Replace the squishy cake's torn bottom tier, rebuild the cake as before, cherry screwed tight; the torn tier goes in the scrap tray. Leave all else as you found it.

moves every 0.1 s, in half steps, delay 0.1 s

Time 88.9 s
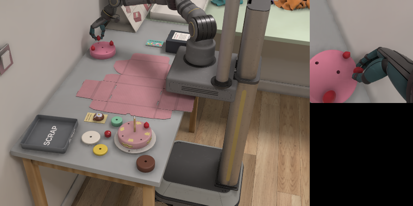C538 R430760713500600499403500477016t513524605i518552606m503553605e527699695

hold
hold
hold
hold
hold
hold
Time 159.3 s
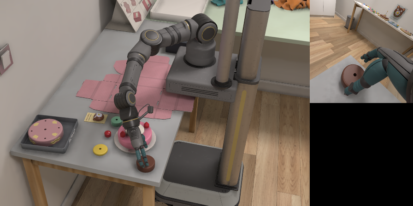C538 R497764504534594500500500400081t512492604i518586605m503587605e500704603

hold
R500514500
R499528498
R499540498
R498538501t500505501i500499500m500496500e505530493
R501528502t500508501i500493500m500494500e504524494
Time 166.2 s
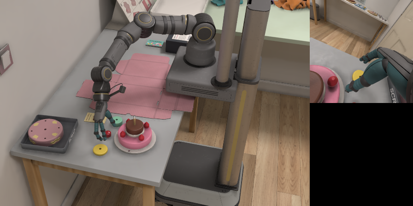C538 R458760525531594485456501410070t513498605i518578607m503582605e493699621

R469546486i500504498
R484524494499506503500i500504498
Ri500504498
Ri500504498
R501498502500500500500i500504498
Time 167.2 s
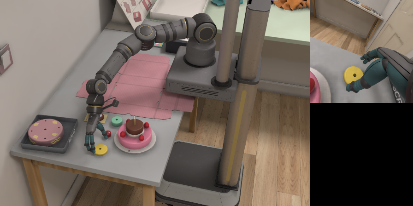C538 R452769522530594483450500413071t512498604i517582605m504580605e494705616

R501532502t500499500i500498500
R501528502t500505500i500495500m500495500
R501520502t500505500i500489500
R501512502i500496500m500495500
Rt500505500i500496500m500495500
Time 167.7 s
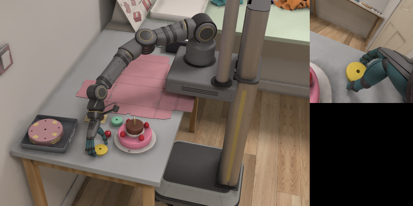C538 R452775522530594483450500413060t513503605i517574606m504576605e495709614

Rt500501500i501500500m500499500
Rt500505500i500497500m500498500
R501502502t500509500i500494500m500496500
Rt500511500i500493500m500495500
Rt500510500i500493500m500494500
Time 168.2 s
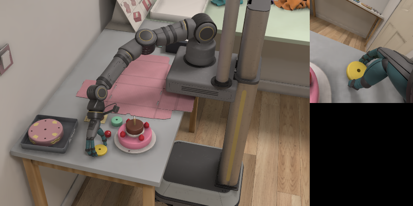C538 R452775522529594483450499413053t513508605i518572606m504575605e495709614

R504488505t501507500
R508462507502498499500t501505500i500494500e492480515
R516426510500494500500t501504499i500496499
R528396515500488500500t500503499m499499500
R536378520500484500500t500503500
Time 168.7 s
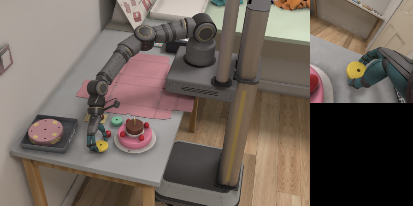C538 R455764523530594484453500412050t513509604i518571605m504571605e493702619

R542372522501482497500t500502500
R550378525499482498500t500504500i499496500m500497500
R567394532499482498500
R587426542500482500500i500497500e506442568
R606460553502482499500m500499500
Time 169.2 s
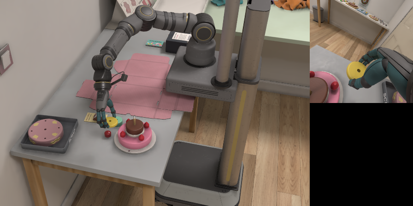C538 R468740529532594488465500406049t513509604i517570605m503570605e493685631

R606490553502484499500
R591508545499486498500t500503500
R561512530499490498500
R530508516
R510502506
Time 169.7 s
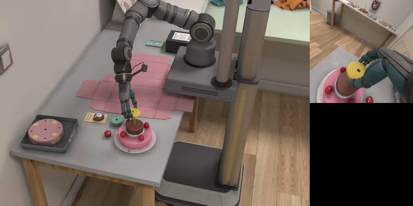C538 R485740538533594491474500403048t513509604i518569605m503570605e495679642

hold
hold
hold
R500506504
R501514506
R501522506
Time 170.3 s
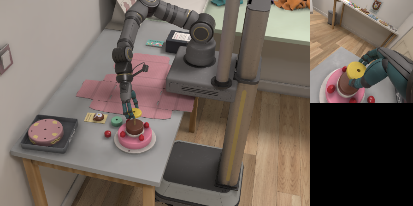C538 R486742538533594491474500403048t513509604i518569605m503570605e495680642

R500522504
R502522504
R502522504
R501514502
hold
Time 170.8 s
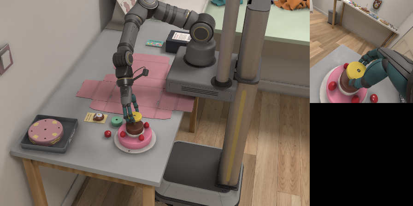C538 R486747539533594491474500403048t513509604i518569605m503570605e494682642

hold
hold
R499514503
R499526503
R501534502
R501526502
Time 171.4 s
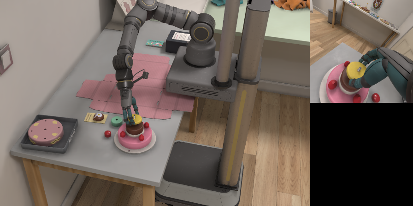C538 R486750539533594491474500403048t513509604i518569605m503570605e494683641

R501520502
R501514502t501502500i500499500
R501508502t500501500
Rt500499500i500501500m500501500
R499502503t500498500m500502500
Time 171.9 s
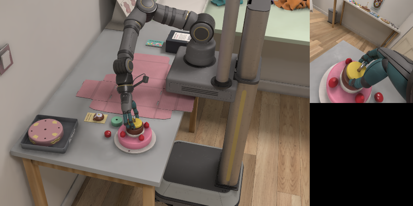C538 R486754539533594491474500403049t513508604i518570605m503570605e493685640

Rt500498500i500502500m500503500
Rt500497500i500503500m500504500
Rt500494500i500506500m500507500
Rt500493500i500508500m500510500
Rm500510500
R501498502m500504500
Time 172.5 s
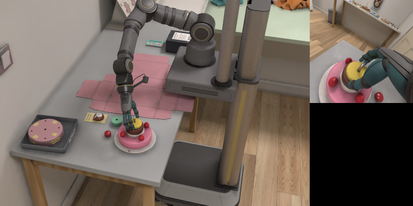C538 R486754539533594491474500403064t513502605i518577605m503579605e493685640

Rm500499500
R501496502
R499492503
R496476502
R488460503
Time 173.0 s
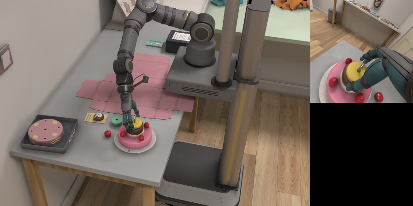C538 R485753539533594491474500403067t513500604i518579605m503579605e494684641

R456458506
R422470514t500503500i500496500m500497500e491530504
R405484533t500504500m500498500e489542514
R409498555
R435524576t500501500m500499500
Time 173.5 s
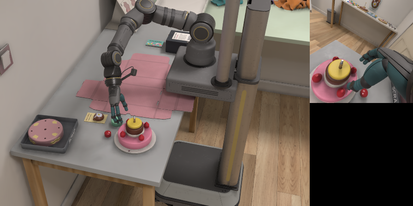C538 R470747543533594491474500403061t513503604i518576605m503578605e492689643

R461550584m500498500
R485572583
R497580575
R500570560
R502552546
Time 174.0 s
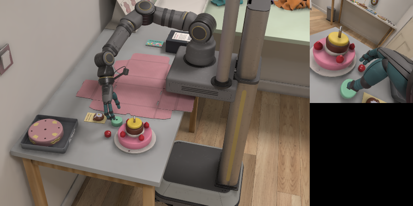C538 R466761560533594491474500403060t513503604i518576605m503576605e493696655

R502528526
hold
hold
hold
R497514499
R497528499
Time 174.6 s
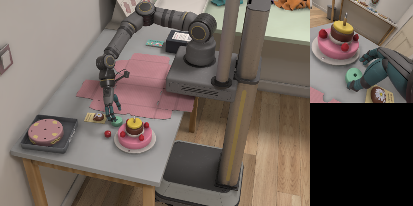C538 R466765563533594491474500403060t513503604i518576605m503576605e494698657

R497538499
R498536501t500503500i500495500m500497500e496530495
R500528500t500505500i500493500m500495500
R500518500m500495500
Rt500505500i500495500m500495500
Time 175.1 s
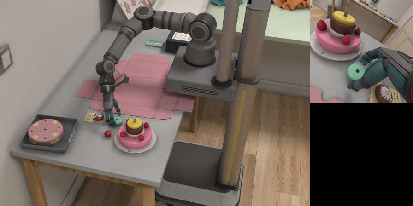C538 R465773563533594491474500403053t513506605i518571605m503573605e493703655

R501502502t500505500m500495500
hold
Ri500497500m500499500
Rt500507500i500494500m500499500
R500494500t500509499i499493500m500498500
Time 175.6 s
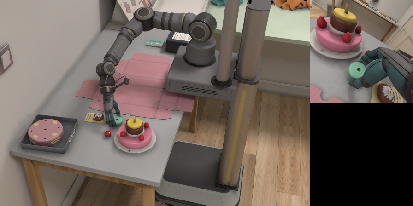C538 R465773563533594491474500403044t513510605i518567605m504568605e493703655

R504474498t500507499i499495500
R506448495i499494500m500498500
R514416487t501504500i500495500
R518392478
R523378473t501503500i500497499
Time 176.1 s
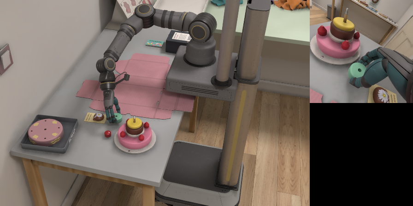C538 R467763561533594491474500403040t513513604i518564606m503566605e494695656

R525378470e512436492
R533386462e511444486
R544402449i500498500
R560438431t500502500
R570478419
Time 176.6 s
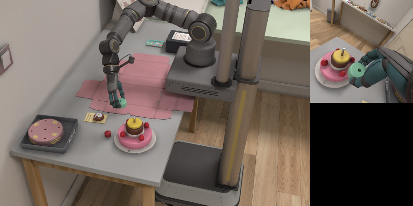C538 R474739552533594491474500403040t513513604i518564605m504566605e496682651

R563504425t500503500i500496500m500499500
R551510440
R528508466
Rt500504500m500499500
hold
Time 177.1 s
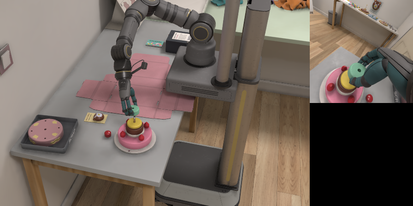C538 R485739538533594492474500403039t513512605i518563606m504565605e496679642

hold
hold
hold
R503506501
R505514502
R505522502
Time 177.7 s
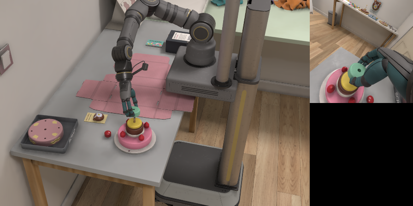C538 R486740538533594491474500403039t513513605i518563606m504565605e495679642

R501522502
R501522502
R499520503
R501514502
hold
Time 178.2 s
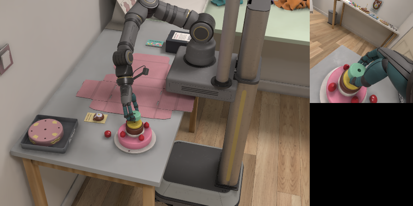C538 R486745538533594491474500403038t513513605i518563606m504565605e495681641

hold
hold
R499510503
R499518503
R499522503
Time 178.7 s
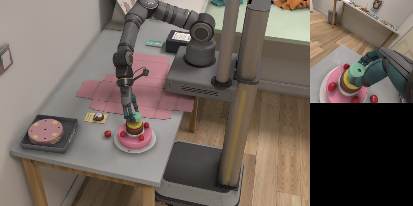C538 R486747538533594491474500403038t513513605i518563606m504565605e494681641

R501516502t500502500i500498500
R501510502t500501500i500499500
Rt500499500i500501500m500501500
Rt500499500m500502500
Rt500498500i500502500m500503500
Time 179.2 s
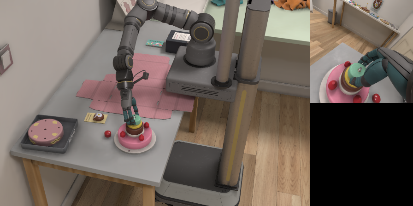C538 R486749538533594491474500403041t513512605i518565606m503566605e494682641

Rt500497500i500503500m500503500
Rt500494500i500507500m500506500
Rt500493500i500509500m500507500
hold
hold
Rt500499500
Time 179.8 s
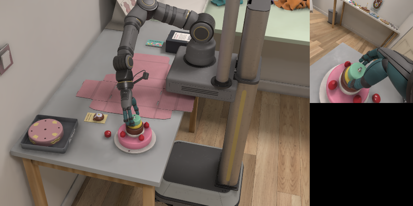C538 R486749538533594491474500403057t513504605i518574606m503574605e494682641

R499494503
R501474502
R496456502500498500500e504492507
R478458506501492506500e499506507
R452478512500484513500t500501500i500499500m500497500e492524502
R430506516501474520500t500507500i500493500m500495500
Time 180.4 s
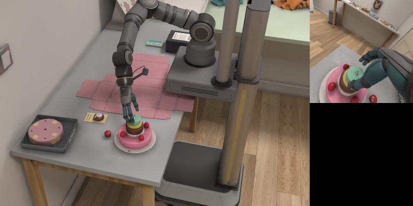C538 R484743539531595493477500403057t512504605i518574606m503574605e494683642

R419526517501470524500t500509500i500491500m500495500
R419546517502468526500t500503500i500497500m500495500
R426556516501468529500t500503500i500496500m500496500
R437568513501466529500t500500499m500499500
R448574512500468527500t500502500
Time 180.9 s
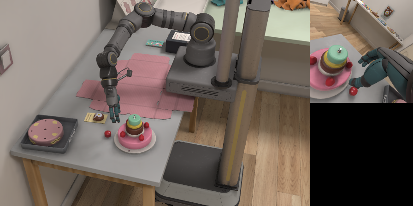C538 R466752542514599498500498400044t513511605i518567606m504567605e491694638

R461568510500474522500t500502500m500499500
R473552509502480517500t500503500i500498500m500498500
R485530505501488511500t500501500i500500499
hold
Ri500501500
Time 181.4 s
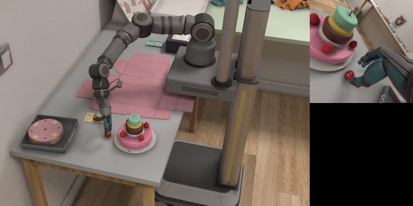C538 R459764544500600500518500402039t513513605i518564605m504566605e491701634

hold
hold
R499514503
R498532501
R498546501
R500544500t500503500i500497500m500497500
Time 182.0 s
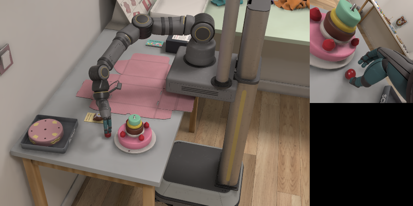C538 R458768544500600500518500402040t513513605i518566606m504566605e491703634

R501534502t500509500i500491500m500492500
R501520502t500512500i500487500m500488500
Rt500507500i500493500m500494500
R501502502t500505499i500496499
Rt501509497i499494498m500499499
